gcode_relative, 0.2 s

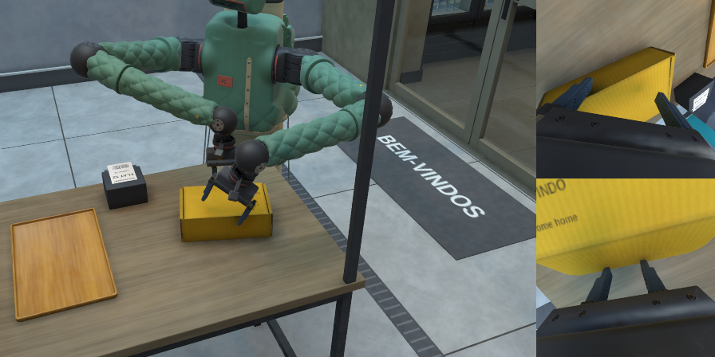R 730 128 50, 17 7 -98, 35 -94 0, 50. L 924 179 103, -7 -41 -91, -15 -90 42, 110. Base. Camera 2167 573 1036, -82 -18 -54, -22 97 2

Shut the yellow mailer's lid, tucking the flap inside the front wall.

T1 G91 G1 X0.4 Y0.4 Z-15.6 A0.5 B-1.0 C0.0 S50.4
T2 G91 G1 X0.0 Y-0.3 Z0.0
